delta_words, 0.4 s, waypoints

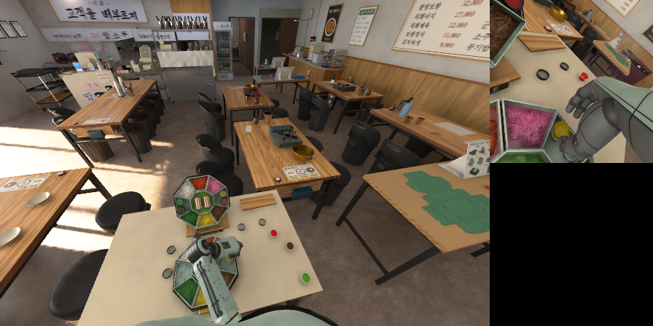R -79 883 341, 0 100 0, 86 0 51, 47, tips 19 23 149, 31 89 150, 8 89 149, -14 48 80. Base. Head 38 40. Camera 1764, 0 64 77, 100 0 0

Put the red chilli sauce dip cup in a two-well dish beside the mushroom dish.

R right 44 up 20 away 23 ccw 23 open 8t500496500i500504500m500504500r500501500 B500500500
